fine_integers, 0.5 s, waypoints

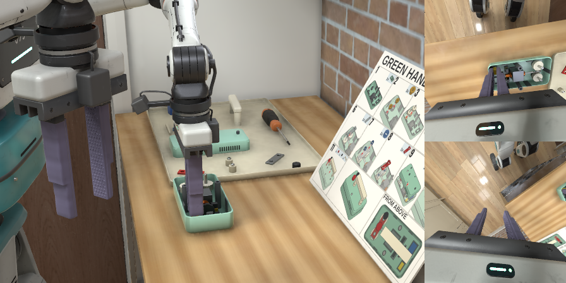R 323 -330 236, 0 0 -100, 52 85 0, 49. L 416 24 45, 0 0 -100, -25 97 0, 9. Base. Camera 529 -1031 574, -7 93 -36, 100 6 -3
32278,-33032,23648,-8529,-30229,23,4891,41604,2426,4524,3888,-31161,29,878,0,0,0

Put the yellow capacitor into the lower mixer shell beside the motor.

32279,-33038,23646,-8528,-30229,23,4892,41685,2409,3452,3888,-31169,33,0,0,2,3
